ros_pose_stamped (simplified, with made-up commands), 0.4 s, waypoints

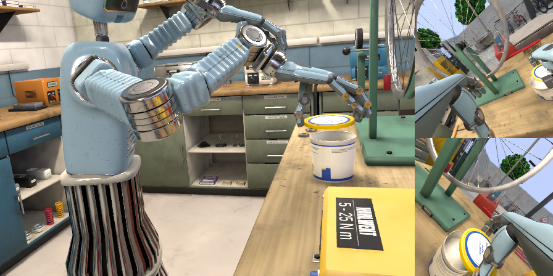R 606 -290 152, 6 -3 -100, 98 -18 6, 107, tips 16 28 126, 25 151 127, 6 152 129, -12 169 119, -28 152 106. L 493 -47 299, 0 0 -100, -100 0 0, 108, tips 16 -23 126, 25 -155 127, 6 -155 127, -11 -156 122, -28 -156 103. Camera 320 -1152 331, 1 97 -23, 100 -3 -9
right_pose: {position: {x: 0.6061, y: -0.2900, z: 0.1522}, orientation: {x: 0.766, y: 0.641, z: 0.014, w: 0.030}}
right_gripper: {position: 0.1066}
right_thumb: {thumb_x: 0.0164, thumb_y: 0.0284, thumb_z: 0.1262}
right_index: {index_x: 0.0254, index_y: 0.1514, index_z: 0.1273}
right_middle: {middle_x: 0.0063, middle_y: 0.1515, middle_z: 0.1292}
right_ring: {ring_x: -0.0124, ring_y: 0.1692, ring_z: 0.1186}
right_little: {little_x: -0.0280, little_y: 0.1524, little_z: 0.1060}
left_pose: {position: {x: 0.4932, y: -0.0470, z: 0.2993}, orientation: {x: -0.708, y: 0.707, z: 0.001, w: 0.001}}
left_gripper: {position: 0.1080}
left_thumb: {thumb_x: 0.0161, thumb_y: -0.0229, thumb_z: 0.1263}
left_index: {index_x: 0.0249, index_y: -0.1552, index_z: 0.1273}
left_middle: {middle_x: 0.0065, middle_y: -0.1552, middle_z: 0.1273}
left_ring: {ring_x: -0.0114, ring_y: -0.1559, ring_z: 0.1224}
left_little: {little_x: -0.0280, little_y: -0.1557, little_z: 0.1031}

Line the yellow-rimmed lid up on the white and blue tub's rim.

right_pose: {position: {x: 0.6182, y: -0.2690, z: 0.1366}, orientation: {x: 0.764, y: 0.644, z: 0.026, w: 0.031}}
right_gripper: {position: 0.1036}
right_thumb: {thumb_x: 0.0163, thumb_y: 0.0282, thumb_z: 0.1269}
right_index: {index_x: 0.0252, index_y: 0.1500, index_z: 0.1271}
right_middle: {middle_x: 0.0064, middle_y: 0.1479, middle_z: 0.1300}
right_ring: {ring_x: -0.0123, ring_y: 0.1694, ring_z: 0.1185}
right_little: {little_x: -0.0280, little_y: 0.1525, little_z: 0.1061}
left_pose: {position: {x: 0.4926, y: -0.0480, z: 0.2995}, orientation: {x: -0.707, y: 0.707, z: 0.001, w: 0.000}}
